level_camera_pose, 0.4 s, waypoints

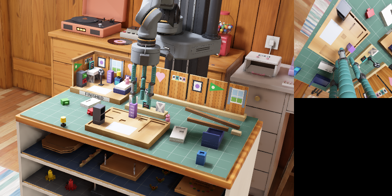R 22 562 1340, -1 100 -4, -84 1 54, 45. Base. Camera 681, 3 38 92, 100 -7 0
R505641585499600496416501554045 B500500500

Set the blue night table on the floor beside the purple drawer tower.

R521641565494599484446510584045
